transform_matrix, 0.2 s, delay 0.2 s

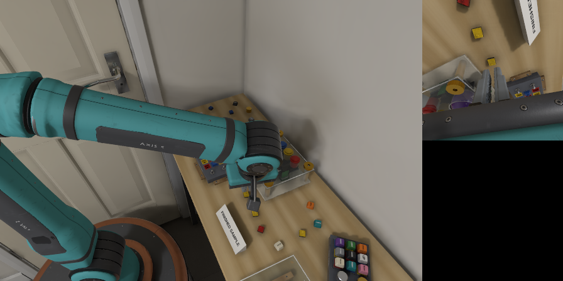R 488 -184 54, 12 25 -96, -90 44 0, 7. Camera 213 -483 632, 36 61 -70, 82 -57 -7
matrix: -0.420 -0.899 0.123 0.488 -0.864 0.438 0.248 -0.184 -0.277 -0.002 -0.961 0.054; gripper: 0.007

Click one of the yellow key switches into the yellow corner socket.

matrix: -0.413 -0.903 0.120 0.490 -0.868 0.430 0.249 -0.180 -0.276 -0.001 -0.961 0.029; gripper: 0.009
